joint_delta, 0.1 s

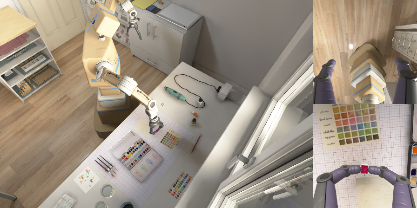R joints -39 135 -13 101 -23 7 -89, 364 -586 33, 16 -21 -96, -79 -61 0, 13, tips 0 -16 130, 0 14 130. L joints 151 58 -125 141 -79 30 -53, 264 344 176, 0 0 -100, 77 -64 0, 126, tips 0 75 146, 0 -74 147. Torso joints 392. Base. Camera 243 -1231 1406, 9 54 -84, 99 -13 2

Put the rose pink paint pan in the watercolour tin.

R573485439522498509461497t500501500i500498499 L501500500501500500501500 B500500500
